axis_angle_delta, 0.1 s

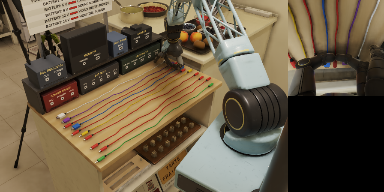R 646 -554 16, 7 -18 -98, 98 -16 9, 0, tips 0 -14 157, 30 107 170, 0 7 159, -30 107 170. Camera -56 687 832, 48 -66 -59, -81 -59 0

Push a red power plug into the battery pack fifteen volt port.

position: -0.2 0.9 2.2; thumb: 0.0 0.4 -0.1; index: 0.0 -0.7 0.4; middle: 0.0 -0.5 -0.3; ring: 0.0 -0.7 0.4
